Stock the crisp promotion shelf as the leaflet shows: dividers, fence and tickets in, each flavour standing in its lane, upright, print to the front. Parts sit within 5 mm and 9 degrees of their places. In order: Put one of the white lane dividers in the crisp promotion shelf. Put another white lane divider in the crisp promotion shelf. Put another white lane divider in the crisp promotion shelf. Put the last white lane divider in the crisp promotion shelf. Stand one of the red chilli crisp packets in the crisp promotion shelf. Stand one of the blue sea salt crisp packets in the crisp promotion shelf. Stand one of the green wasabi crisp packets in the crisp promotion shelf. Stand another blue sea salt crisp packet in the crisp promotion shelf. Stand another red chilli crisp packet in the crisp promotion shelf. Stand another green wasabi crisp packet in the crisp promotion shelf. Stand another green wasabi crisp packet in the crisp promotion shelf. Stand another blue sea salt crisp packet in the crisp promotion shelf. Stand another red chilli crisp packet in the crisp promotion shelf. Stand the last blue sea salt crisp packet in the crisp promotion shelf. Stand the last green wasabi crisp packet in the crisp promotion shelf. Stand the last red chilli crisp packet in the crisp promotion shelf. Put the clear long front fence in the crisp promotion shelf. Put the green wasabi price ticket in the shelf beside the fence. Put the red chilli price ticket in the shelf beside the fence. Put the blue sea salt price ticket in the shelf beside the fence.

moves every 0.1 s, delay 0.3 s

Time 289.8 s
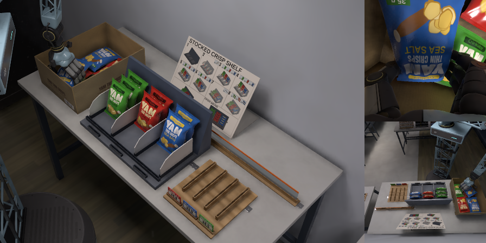C546 R364856675507600501592494462106t500436676i530563678m500565678r470565678e374674658

Ri500495500m500496500r500495500
R501499500t500500499i500496500m500496500r500495500
R501499500t500501500m500495500r500495500
Ri500498500r500496500
Rt500503500m500496500
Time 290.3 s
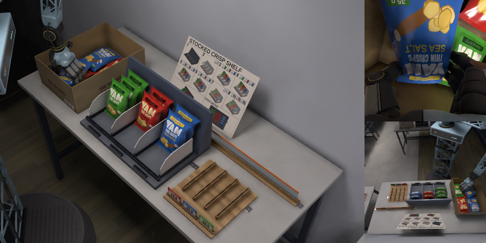C546 R365856674507600501592494462095t500441676i530557678m500559678r470559678e375674658

Rt500501500m500499500r500499500
Rt500504500i500497500m500498500r500497500
Rt500508500i500495500m500496500r500495500
Ri500495500
Rt500508500i500495500m500495500r500495500
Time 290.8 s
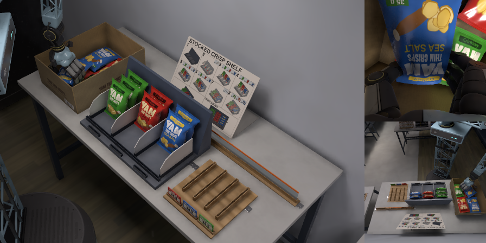C546 R365855674507600501592494462091t500441676i530555678m500555678r470555678e375673658

Ri500495500r500496500
Rt500503500m500496500
hold
Rr500498500
Rt500501500
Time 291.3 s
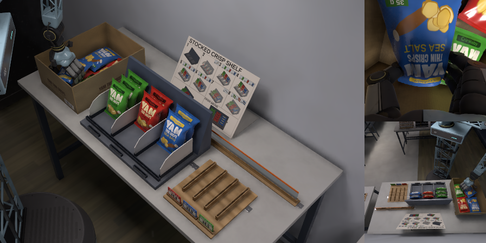C546 R365855674507600501592494462080t500448676i530549678m500551678r470549678e375673658

Rr500499500
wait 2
Rt500501500
hold
R500496500t500500499
R500489500t500500499
R500478499t500501500
R499468499499500501500
R500458500499500502500
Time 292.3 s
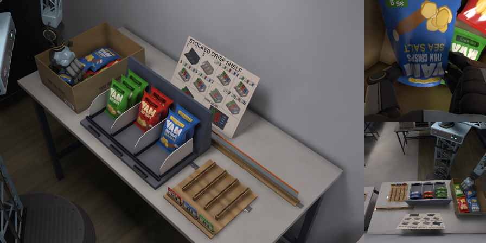C546 R365854675507600501592494461080t500447676i530548678m500550678r470548678e375673658

R499450500499500503500
R500449499499500503500t500501500
R502454499500500503500
R500464499500500503500
R499475500499500502500
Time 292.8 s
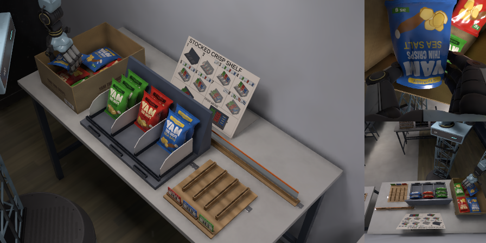C546 R364833675504600501592497461080t500447676i530548678m500550678r470548678e376655652

R500486500
R501494500
hold
hold
hold
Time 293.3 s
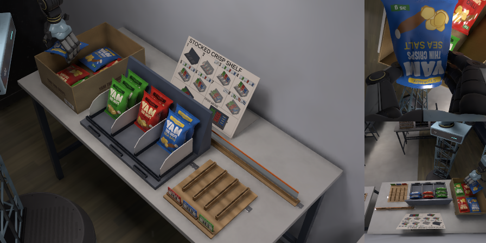C546 R365818675501600500592499461080t500447676i530548678m500550678r470548678e388642640

R500500499
hold
hold
hold
R504494497500497499500
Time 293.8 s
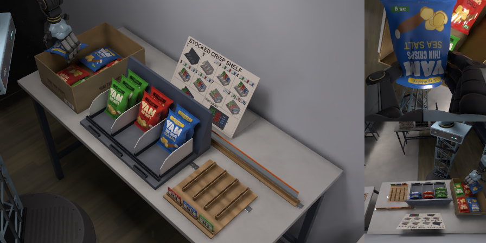C546 R365818674501600500592499461080t500447676i530548678m500550678r470548678e389642640

R509488492499493498500
R518483484498485496500e503483488
R527480477497478494500e501478486
R533478472496472492500
R538477469496469491500
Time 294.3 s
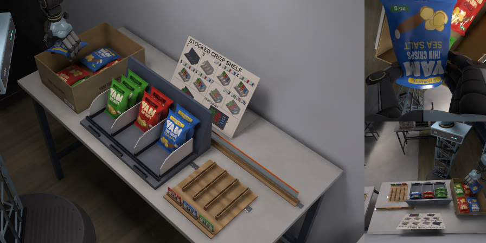C546 R367815672503600499595497469080t500447676i530548678m500550678r470548678e389640638

R542479468495468491500
R543481468495468491500
R543484468496469491500
R543486468496470491500
R541488470497473492500
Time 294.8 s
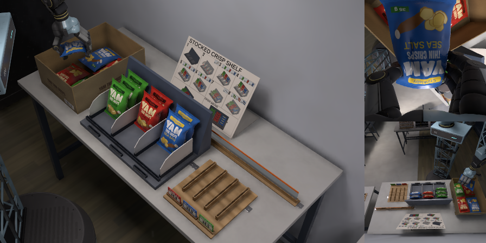C546 R388803656519598498595482525080t500447676i530548678m500550678r470548678e389626629

R540490471498476493500
R539492472499478494500
R538493472500479495500
R537494471501481495500
R536494472502483496500
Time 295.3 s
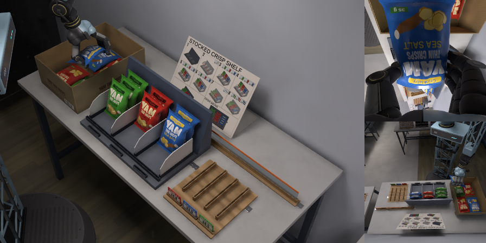C546 R411796639533594506566472570080t500447676i530548678m500550678r470548678e394618618

R534494472503484497500
R533494472503485497500
R532495471502486497500e528500447
R533495469501486497500
R534495466501486496500
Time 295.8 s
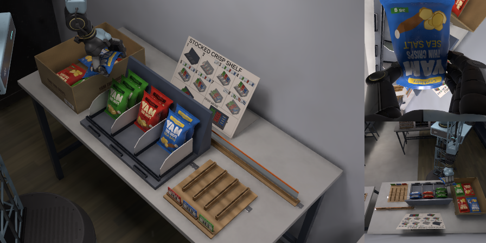C546 R429793625536592519539467586079t500447676i530548678m500550678r470548678e412616595

R536496461500484494500
R538498455499482490500
R539501450499480485500
R538504449500479481500e522520444
R537509450501479478500e526531443
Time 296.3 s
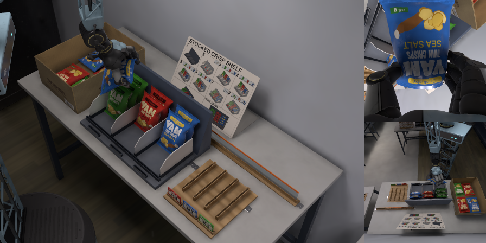C546 R450790604536588531506465593079t500447676i530548678m500550678r470548678e423616567

R536514450502478475500e527541442
R534520452503478475500e526551441
R532524455505479476500
R528525462505482479500
R522525470504485484500
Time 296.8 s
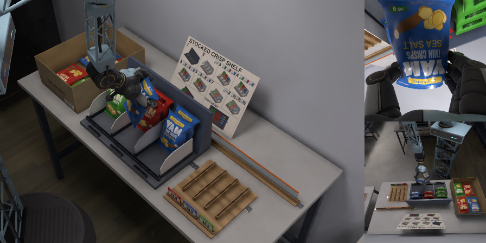C546 R470795577552570549456473586079t500447676i530548678m500549678r470548678e435629536

R515529483503491490500
R508536495501496495500
R505541502
R506542506
R506536507
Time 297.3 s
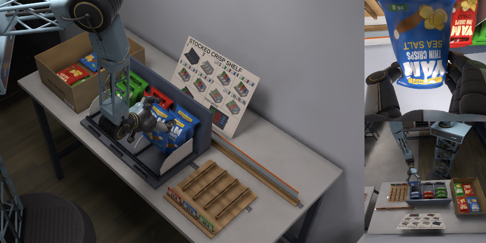C546 R482807561554552567429485569079t500447676i530548678m500549678r470548678e444656513

R505525505
R503514503
R500506502
hold
R500500500
